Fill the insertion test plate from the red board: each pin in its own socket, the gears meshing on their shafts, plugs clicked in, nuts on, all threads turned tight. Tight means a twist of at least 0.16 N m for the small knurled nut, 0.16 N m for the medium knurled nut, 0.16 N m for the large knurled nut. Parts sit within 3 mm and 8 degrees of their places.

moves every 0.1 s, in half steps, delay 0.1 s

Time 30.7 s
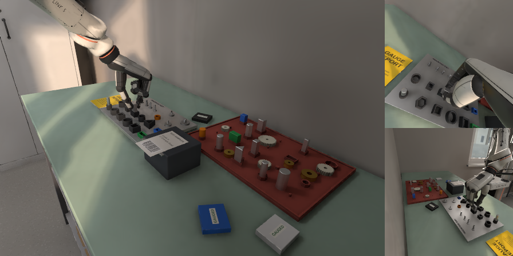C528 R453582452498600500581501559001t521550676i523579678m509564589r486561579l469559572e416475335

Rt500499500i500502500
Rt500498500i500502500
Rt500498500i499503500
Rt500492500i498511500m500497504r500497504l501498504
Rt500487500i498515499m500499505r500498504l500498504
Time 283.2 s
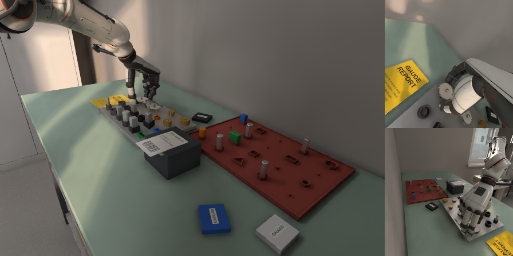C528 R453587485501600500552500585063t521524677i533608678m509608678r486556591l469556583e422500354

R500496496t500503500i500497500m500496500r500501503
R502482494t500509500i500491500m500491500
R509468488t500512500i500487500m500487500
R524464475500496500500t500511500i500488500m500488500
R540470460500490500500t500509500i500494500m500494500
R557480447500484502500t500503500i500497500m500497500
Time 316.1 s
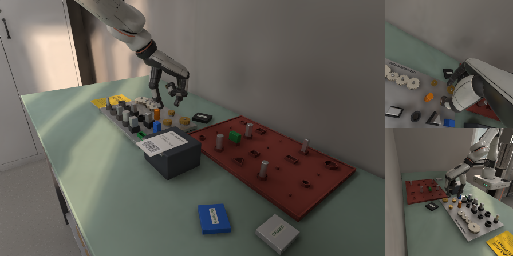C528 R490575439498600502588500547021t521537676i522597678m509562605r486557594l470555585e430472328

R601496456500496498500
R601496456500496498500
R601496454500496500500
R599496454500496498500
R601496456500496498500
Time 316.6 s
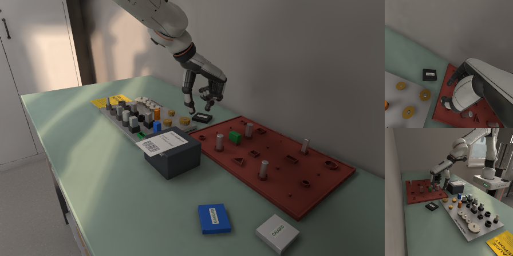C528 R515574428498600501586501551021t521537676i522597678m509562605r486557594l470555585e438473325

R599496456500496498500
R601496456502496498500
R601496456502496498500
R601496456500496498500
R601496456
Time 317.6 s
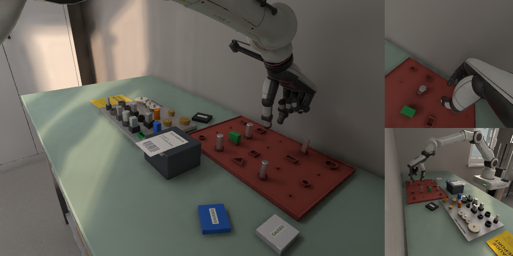C528 R572573404499600500581501559021t521537676i522597678m509562605r486557594l470555585e469493320

R578498467500496496500
R562502472
R543512479
R523514489
R508506494
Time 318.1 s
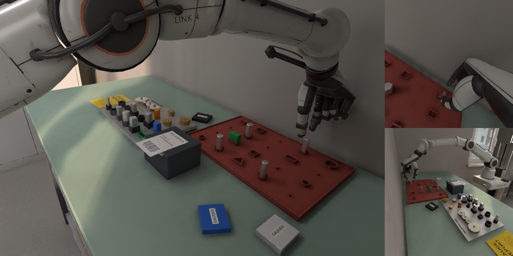C528 R590575396499600500580501561021t521537676i522597678m509562605r486557594l470555585e478506319

hold
hold
hold
R498498500
R498500500t500502500i500498500
R498508498t500504500i500496500
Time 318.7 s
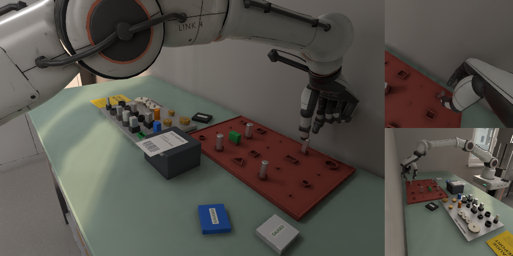C528 R590576396500600500580500560021t521537676i522597678m509562605r486557594l470555585e478506319

R498520498i500496500
R498524498t500504500i500495500
R496524498t500503500i500495500
R498520498t500503500i500495500
R498518498t500503500i500495500
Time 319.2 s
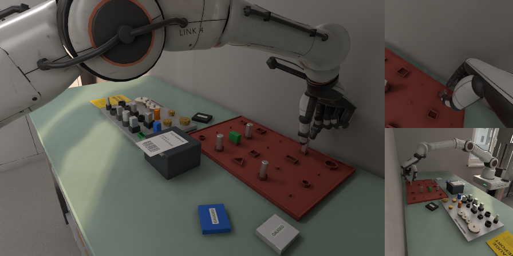C528 R590581396500600500580500560013t522542676i522591678m509562605r486557594l470555585e478506319

R498510498t499503500i500495500
Rt499504500i500495500
Rt500504500i501495500
Rt500504500i500495500
Rt500504500i500495500
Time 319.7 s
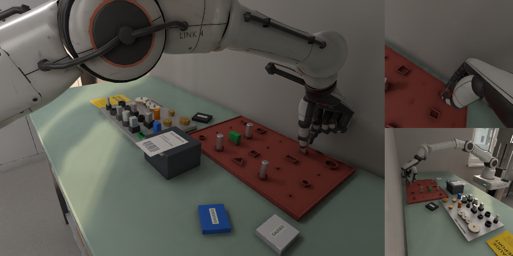C528 R590583396500600500580500560004t521547676i522583678m509562605r486557594l470555585e478507319

Rt500504500i501494500
Rt500502499i500496498
Rt501508497i502492496m500500497r500500497l500501497
Rt501514496i502487495m500499495r500500496l501500496
Rt501515495i502486495r500500496l501501496
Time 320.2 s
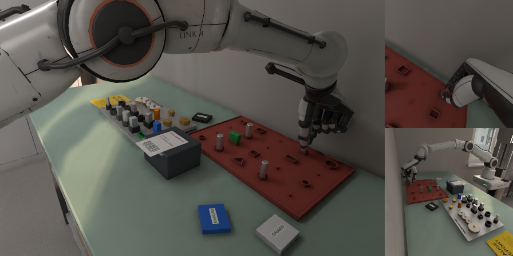C528 R590583396500600500580500560000t521549676i523579678m509562605r486557593l470555584e478507319

Rt502514496m500500495r500500496l501501496
Rm500500495r500500496l501501496
R498498500m500500496r500501496
Rm500500496r500501496l500501497
Rm500500496r500501496l500501497
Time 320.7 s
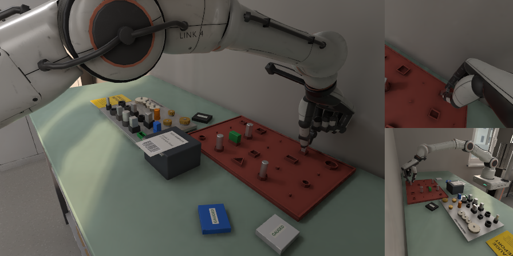C528 R590583396500600500580500560000t521551676i523578678m509562596r486558586l470557577e478507319

Rm500500496r500501496l500501497
Rm500500496r500501497l500501497
hold
R498488500m500502498r499502498l500501499
R498470500
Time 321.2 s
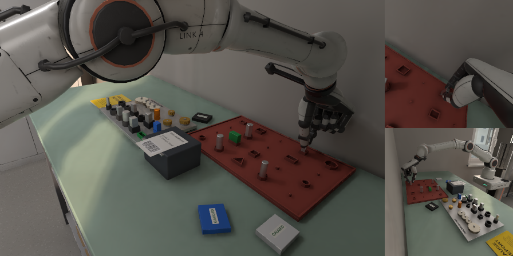C528 R590583396500600500580500560000t521551676i523578678m509562591r486559581l469559573e478507319

R492450502
R480438507
R457440517
R432454526
R416472535
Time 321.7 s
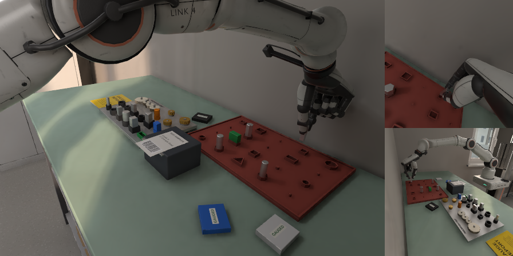C528 R586572398500600501580499560000t521551676i523578678m509564590r486560580l469559572e475500319

R405486540
R401494542498498502500
R399496542
R399496542
R399496542
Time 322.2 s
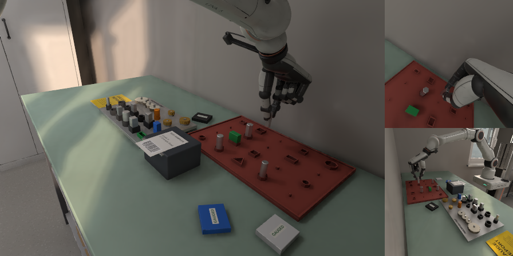C528 R558568411501600500579499561000t521551676i523578678m509564590r486560580l469559572e457481321

R401496540
R399496540
R401496540500498502500
R399496542
R399496542
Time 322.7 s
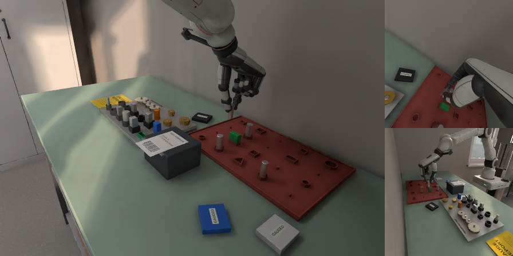C528 R534567421501600500579499561000t521551676i523578678m509564590r486560580l469559572e446475321

R401496542
R401496542
R399496540
R399496540
R401496540
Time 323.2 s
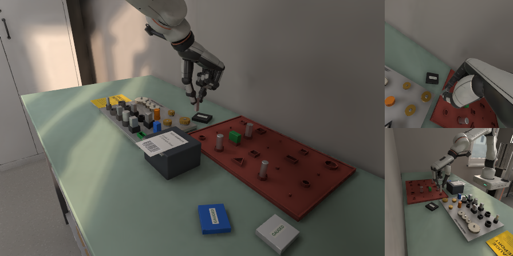C528 R504567435500600500579499561000t521551676i523578678m509564590r486560580l469559572e433471324

R403496542500498502500
R401496542
R399496540
R399496540
R399496540
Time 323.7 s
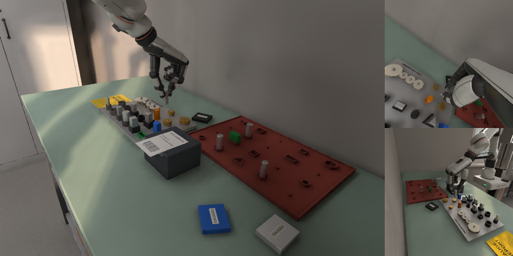C528 R478566447500600500579500562000t521551676i523578678m509564590r486560580l469559572e424472329

R401498540
R406500538
R412502537t503514496m500500499r500501499
R422508531
R434520524500498502500
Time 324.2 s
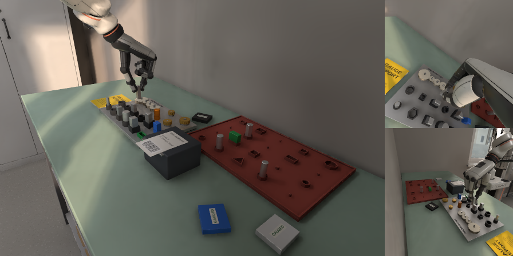C528 R454567457500600500579500562000t521551676i523578678m509564590r486560580l469559572e417475334

R451530519
R473534510
R490526501
R498510498
hold
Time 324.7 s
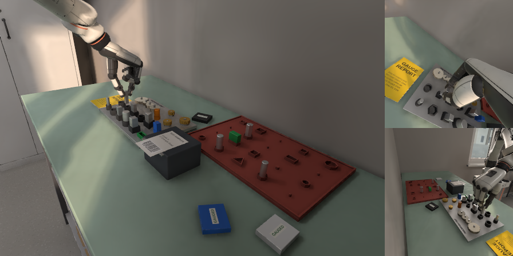C528 R443574462499600500578501562000t522551676i523578678m509564589r486561579l469559572e413479339

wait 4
R500498496
hold
R500496496
R500496496
hold
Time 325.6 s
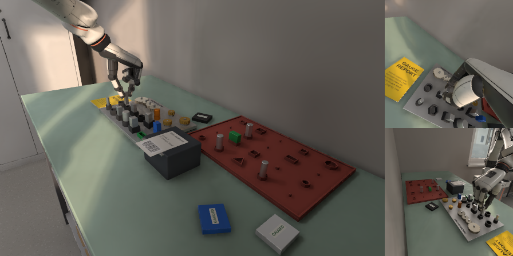C528 R443574462499600500578501562000t522551676i523578678m509564589r486561579l469559572e413479339

hold
R500502498502502498500
R502508498502506496500
R500510496
R500510496500502498500
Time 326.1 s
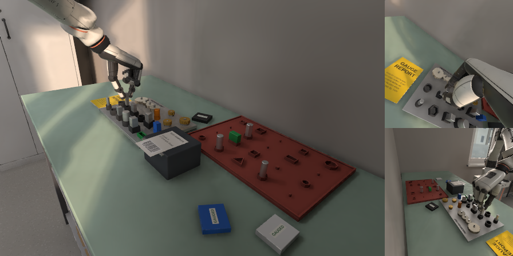C528 R444576462500600501580499560000t522551676i523578678m509564589r486561579l469559572e413479340

R500514496
R500518498
R500518498
R500514498
R500508498
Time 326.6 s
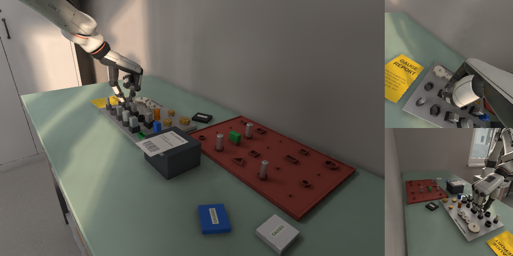C528 R444581462501600501580499560000t522551676i523578678m509564589r486561579l469559572e413481341

R500504498
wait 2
Rt502511497i502490497
Rt501504499i501497499
Rt500499500i500501500
Rt500499500
Rt500498500i499501500
Rt500498500i499502500
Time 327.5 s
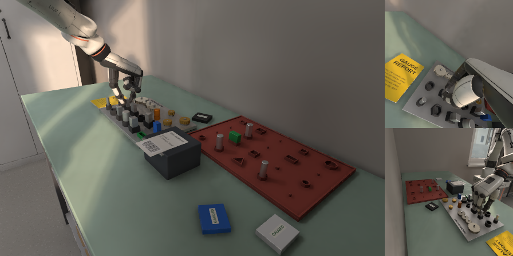C528 R444582462501600501580499560002t522549676i523580678m509564589r486561579l469559572e413481342

Rt500494500i499508500m500499502r500499502l500499502
Rt500489500i499514500m500500503
Rt500487500i499516500m500498509r500497508l501497507
Rt500492500m500499506r500498506l501499504
Rm499499509l501498507
